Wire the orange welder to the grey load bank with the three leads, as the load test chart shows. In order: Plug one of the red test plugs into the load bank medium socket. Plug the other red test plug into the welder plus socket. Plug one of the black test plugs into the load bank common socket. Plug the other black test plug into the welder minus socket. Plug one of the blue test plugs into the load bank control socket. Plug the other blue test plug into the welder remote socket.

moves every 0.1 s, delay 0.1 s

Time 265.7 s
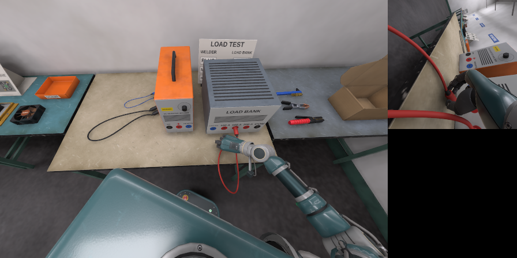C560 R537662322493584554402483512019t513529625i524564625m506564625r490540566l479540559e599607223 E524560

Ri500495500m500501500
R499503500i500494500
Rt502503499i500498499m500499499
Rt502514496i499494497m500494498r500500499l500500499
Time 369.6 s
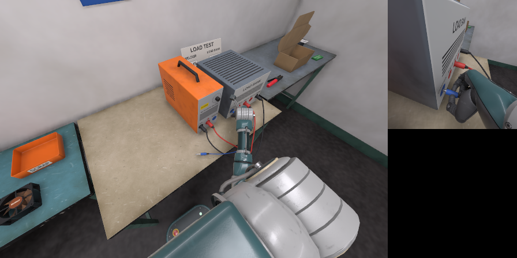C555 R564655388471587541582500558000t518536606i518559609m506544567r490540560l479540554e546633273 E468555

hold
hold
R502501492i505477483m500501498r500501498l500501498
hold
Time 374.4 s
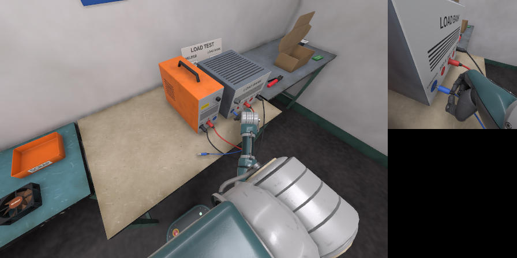C555 R568656383471587540581500558001t518535607i518558608m506543574r490540566l478539560e548634269 E468555

Rt500501500i501495500
Rt499502500i500500499
Rt500503500
Rt501507496i502491495m500500499r500500499l501500499
Rt502514491i504483490m500500497r500500497l501500497
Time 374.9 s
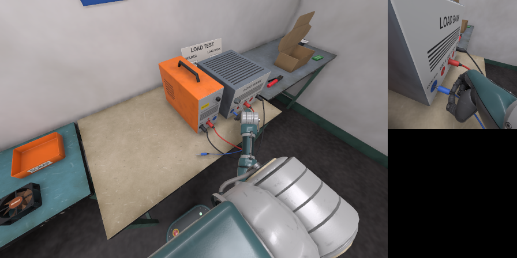C555 R567656383471587540581500558000t518537607i518557608m506543574r490540566l478539560e548633269 E468555

Rt503519486i505478484
Rt502520486i504479485m500500497r500500497l501500497
Rm500500497r500500497l501500498
R498499500m500500497l501500498
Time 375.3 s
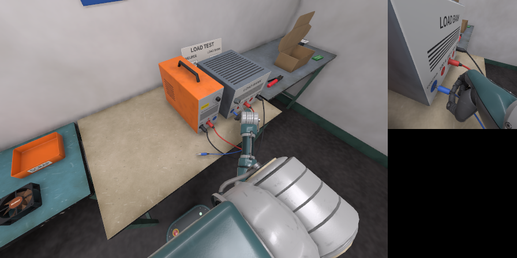C555 R567656383471587540581500558000t518539605i519554607m506543571r490540563l479539557e548633269 E468555

R496498503i505479485m500500497r500500497l500500498
R493498507m500500497l500500498
R489498511
R487498512m500500497r500501498l500501498
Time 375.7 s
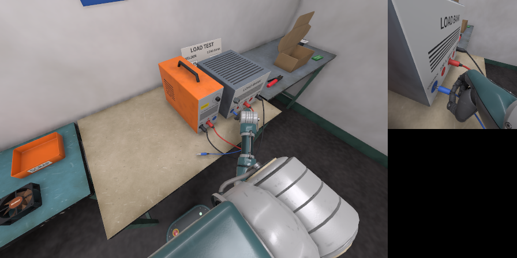C554 R567656384471587540582500558000t517539605i519554607m507544567r490540560l479539554e547633270 E468555

R486498513
R487499512
R487498512m500501498r500501498l500501499
R486497512
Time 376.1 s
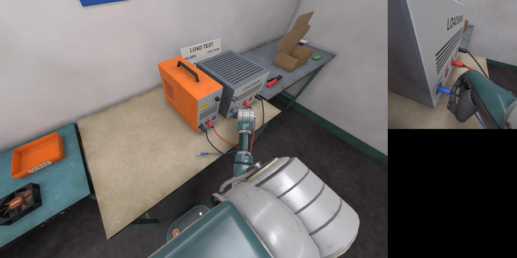C554 R564656387471587540582501557000t517539605i519554607m507544564r490541558l479540552e545633273 E468555

R487497512501499500500
R490497508r499502499
R497498502
R500498498
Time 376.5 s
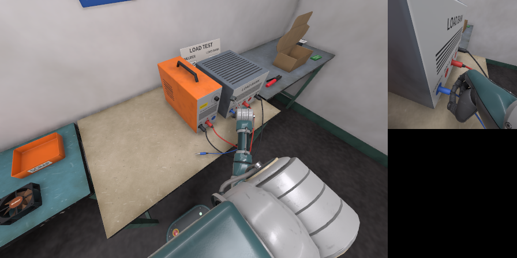C554 R564656388471587541582500557000t517539605i519554607m507545563r490542556l478541551e544633275 E468555

R501498496
R500499496
R499499497
hold
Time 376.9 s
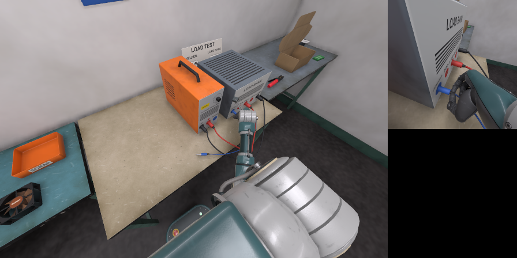C555 R566656385471586541582500558000t517539605i519554608m507545563r490543556l478541551e546633271 E468555

hold
R500499498500500500500 B500500500
hold
hold
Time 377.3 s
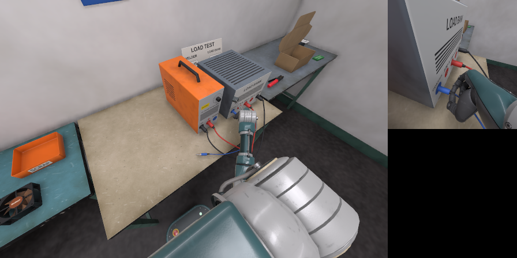C555 R566656385471587541582500558000t518539605i519554608m507545563r490543556l478541551e546633271 E468555

hold
R500499499
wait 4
Rt502512493i503487491m500500503r500499502l500500501
Rt500499499i500502498m500499506r500498506l501498506
Rt500491502i499511500m500499510r501496507l501498507
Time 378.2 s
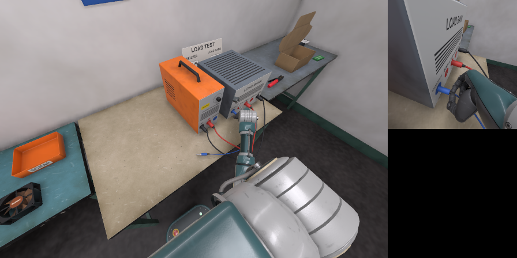C555 R567656386471587541582500558000t518538605i519554608m507544563r490543556l478541551e547633271 E468555

Rt499489502i498513500r500499507
Rt499489503i498511501l500500504
Rt499496500i499504500m500500502r500500502l500500502
Rt500500499i500499500r500500502
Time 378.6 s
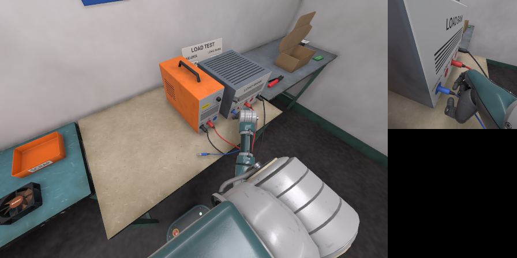C555 R567656386471587541582500558012t517528607i517566608m507543573r490540564l479539559e547633271 E468555

R500496498r500500501
R500486494i500499500
R499475490502499500500
R496468485506495501500e514500484
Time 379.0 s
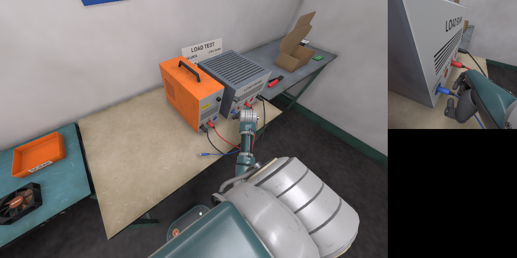C555 R567654385471587541582500558012t517528606i517566608m507543574r490540566l479539560e547633271 E468555

R491468481511491502500e527498472
R484469476513487502500e528497463
R478471471513486501500e524495460
R472473469511485500500e530490459
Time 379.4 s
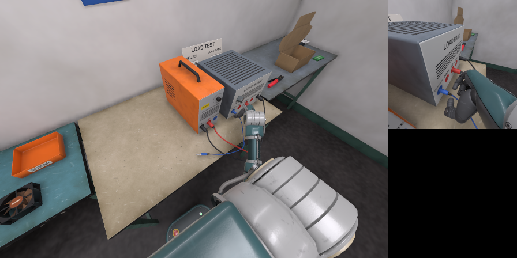C555 R563641378465581548575494566012t517528606i517566608m507543574r490540566l479539560e555633261 E468555

R469477470509483499500e532487462
R469482475507482497500e530486472
R471488479505482496500
R471495483502481495500
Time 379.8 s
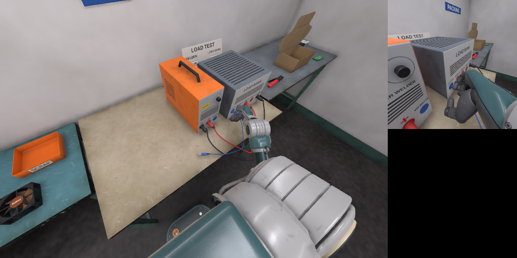C554 R552631367456575549559483579012t517528606i517566608m507543574r490540566l479539560e565629247 E468555

R472501482499481495500
R471508476497482494500
R469512469495483494500
R468516463494485494500
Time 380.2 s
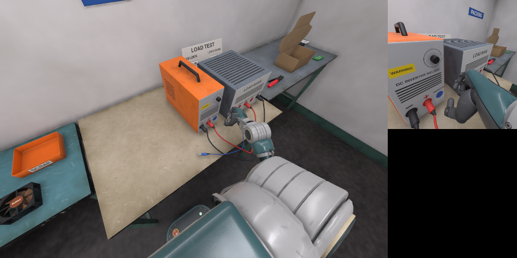C555 R540631359451579537536479591012t517528606i517566608m507543574r490540566l479539560e575623242 E468555

R469517461493486495500
R471519459493487496500
R473520460492488496500
R474521461490488496500
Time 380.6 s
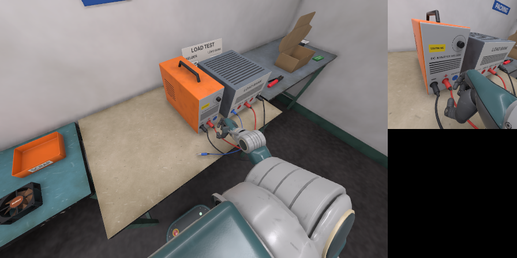C554 R528638344451585520516486598012t517528606i517566608m507543574r490540566l479539560e579619235 E468555

R474521463490487495500
R477522467492490496500
R481522472495493498500
R486521479
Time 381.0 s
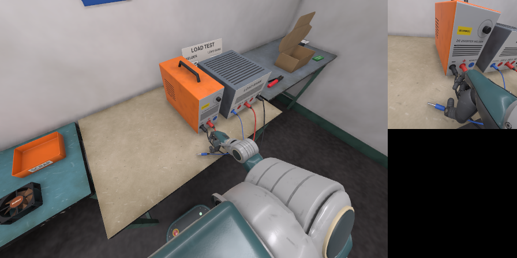C554 R517648327455589501499498600012t517528606i517566608m507543574r490540566l479539560e580616230 E468555

R491520486
R495513493499500500500
R497506497
R498501500
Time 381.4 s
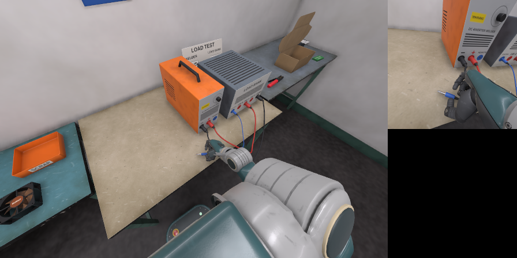C554 R514655322455589499497500600012t517528606i517566608m507543574r490540566l479539560e578616226 E468555

hold
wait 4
R498501501
R497501501
hold
